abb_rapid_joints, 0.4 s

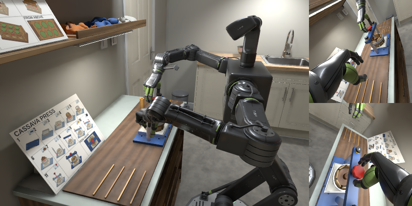R joints 101 32 -94 100 102 -54 -5, 465 -5 229, 0 0 -100, 32 95 -1, 55, tips 15 12 125, 24 81 125, 6 82 125, -10 40 66, -21 39 59. L joints 97 95 -91 114 126 -56 -46, 389 333 239, 15 -21 -97, -56 79 -26, 41, tips 15 -19 124, 24 -74 126, 6 -75 126, -10 -40 66, -22 -39 60. Torso joints 432. Base. Camera 164 1076 699, 24 -88 -40, -96 -27 0
T_ROB_R: MoveAbsJ [100.8,32.3,-93.8,100.0,102.1,-53.7,-4.6], vmax, fine, tool0;
T_ROB_R: g_MoveTo 55.0;
T_ROB_R: Set_thumb [15.0,11.6,124.5];
T_ROB_R: Set_index [24.1,81.5,125.1];
T_ROB_R: Set_middle [6.5,81.7,125.2];
T_ROB_R: Set_ring [-10.0,40.3,65.8];
T_ROB_R: Set_little [-21.2,39.0,59.3];
T_ROB_L: MoveAbsJ [97.4,95.5,-90.7,113.8,126.4,-55.6,-45.6], vmax, fine, tool0;
T_ROB_L: g_MoveTo 40.5;
T_ROB_L: Set_thumb [14.8,-19.2,124.1];
T_ROB_L: Set_index [23.7,-74.3,125.8];
T_ROB_L: Set_middle [5.9,-75.2,125.5];
T_ROB_L: Set_ring [-9.8,-40.2,65.9];
T_ROB_L: Set_little [-21.7,-39.4,59.8];
Set_torso [431.5];
Set_base [0.0,0.0,0.0];

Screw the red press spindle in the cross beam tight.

T_ROB_R: MoveAbsJ [87.8,20.6,-75.8,76.5,116.7,-85.1,-60.7], vmax, fine, tool0;
T_ROB_R: Set_thumb [15.0,11.7,124.5];
T_ROB_R: Set_index [24.0,80.9,125.1];
T_ROB_R: Set_ring [-10.0,40.3,65.0];
T_ROB_R: Set_little [-20.9,38.9,59.4];
T_ROB_L: MoveAbsJ [97.4,95.6,-90.8,113.8,126.4,-55.6,-45.8], vmax, fine, tool0;
T_ROB_L: g_MoveTo 40.4;
T_ROB_L: Set_thumb [14.7,-19.1,124.1];
T_ROB_L: Set_index [23.7,-74.3,125.7];
T_ROB_L: Set_middle [5.8,-75.3,125.5];
T_ROB_L: Set_little [-21.5,-39.5,59.8];
Set_base [0.0,-0.1,0.0];
